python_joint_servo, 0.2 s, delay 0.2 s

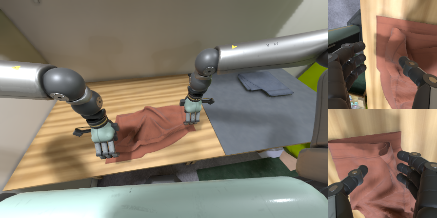R joints 113 35 -112 121 -72 11 -9, 448 -147 93, 1 1 -100, -100 -7 -2, 52, tips 0 -36 145, 23 34 147, 0 34 146, -23 34 146. L joints 122 48 -118 143 -70 22 6, 303 205 105, -21 -2 -98, 97 8 -21, 59, tips 0 39 145, 23 -38 147, 0 -38 146, -23 -37 147. Torso joints 655. Base. Head -3 52. Camera 129 -3 574, 61 -3 -79, -5 -100 0
right.servo_j([1.979, 0.610, -1.961, 2.119, -1.262, 0.190, -0.163])
right.gripper.move(0.052)
right.move_thumb(0.000, -0.036, 0.145)
right.move_index(0.023, 0.034, 0.147)
right.move_middle(0.000, 0.034, 0.146)
right.move_ring(-0.023, 0.034, 0.146)
left.servo_j([2.137, 0.843, -2.062, 2.489, -1.229, 0.389, 0.096])
left.gripper.move(0.059)
left.move_thumb(0.000, 0.039, 0.145)
left.move_index(0.023, -0.038, 0.147)
left.move_middle(0.000, -0.038, 0.146)
left.move_ring(-0.023, -0.037, 0.147)
torso.move(0.655)
base.move(0.000, 0.000, 0.000)
head.move(-0.051, 0.908)

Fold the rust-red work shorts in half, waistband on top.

right.servo_j([1.971, 0.613, -1.964, 2.122, -1.258, 0.179, -0.164])
right.move_middle(0.000, 0.034, 0.147)
left.servo_j([2.125, 0.835, -2.068, 2.482, -1.232, 0.367, 0.093])
left.gripper.move(0.060)
left.move_thumb(0.000, 0.040, 0.145)
left.move_index(0.023, -0.037, 0.147)
left.move_middle(0.000, -0.037, 0.147)
head.move(-0.051, 0.906)
